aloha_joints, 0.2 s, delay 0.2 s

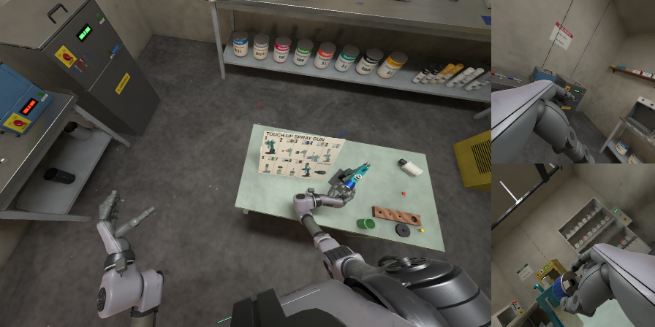R joints -10 9 50 -82 -101 -146, 230 -526 191, 41 -91 1, -87 -38 32, 25, tips 14 18 125, 23 73 126, 5 43 72, -11 40 64, -27 38 58. L joints -40 23 139 -36 -25 121, 383 286 452, 78 -52 -36, -61 -76 -22, 96, tips 15 12 123, 26 -105 124, 5 -106 125, -16 -106 122, -40 -102 103. Torso joints 711. Base. Head -18 69. Camera 213 -17 958, 34 -11 -93, -31 -95 0
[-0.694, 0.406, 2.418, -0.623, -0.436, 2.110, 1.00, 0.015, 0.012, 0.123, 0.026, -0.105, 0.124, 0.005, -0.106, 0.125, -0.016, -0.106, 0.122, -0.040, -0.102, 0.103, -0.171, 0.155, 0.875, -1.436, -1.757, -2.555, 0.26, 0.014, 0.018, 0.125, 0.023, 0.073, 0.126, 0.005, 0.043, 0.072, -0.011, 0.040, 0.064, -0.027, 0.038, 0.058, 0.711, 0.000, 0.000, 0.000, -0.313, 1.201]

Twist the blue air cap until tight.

[-0.695, 0.408, 2.418, -0.624, -0.436, 2.114, 1.00, 0.015, 0.012, 0.123, 0.026, -0.105, 0.124, 0.005, -0.106, 0.125, -0.016, -0.106, 0.122, -0.040, -0.102, 0.103, -0.315, 0.144, 1.357, -1.085, -1.526, -2.187, 0.10, 0.016, 0.029, 0.123, 0.022, 0.062, 0.124, 0.005, 0.043, 0.067, -0.011, 0.040, 0.059, -0.027, 0.038, 0.054, 0.711, 0.000, 0.000, 0.000, -0.311, 1.200]
